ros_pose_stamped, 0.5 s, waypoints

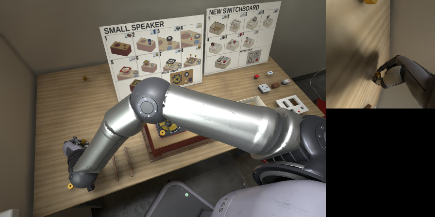R 562 36 14, 30 -64 -71, 90 43 0, 5, tips 13 27 104, 13 52 105, 6 37 56, -8 35 50. Base. Camera 245 67 630, 23 -47 -85, -82 -57 9
pose: {position: {x: 0.5621, y: 0.0356, z: 0.0144}, orientation: {x: 0.494, y: 0.781, z: -0.205, w: 0.323}}
gripper: {position: 0.0055}
thumb: {thumb_x: 0.0133, thumb_y: 0.0267, thumb_z: 0.1038}
index: {index_x: 0.0129, index_y: 0.0524, index_z: 0.1049}
middle: {middle_x: 0.0057, middle_y: 0.0372, middle_z: 0.0559}
ring: {ring_x: -0.0082, ring_y: 0.0349, ring_z: 0.0500}
base: {forward: 0.0000, left: 0.0000, turn_left: 0.000}

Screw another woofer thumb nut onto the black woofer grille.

pose: {position: {x: 0.5621, y: 0.0356, z: 0.0145}, orientation: {x: 0.494, y: 0.781, z: -0.205, w: 0.323}}
gripper: {position: 0.0110}
thumb: {thumb_x: 0.0136, thumb_y: 0.0224, thumb_z: 0.1041}
index: {index_x: 0.0128, index_y: 0.0564, index_z: 0.1052}
middle: {middle_x: 0.0056, middle_y: 0.0372, middle_z: 0.0558}
ring: {ring_x: -0.0082, ring_y: 0.0350, ring_z: 0.0499}
base: {forward: -0.0001, left: 0.0001, turn_left: 0.000}
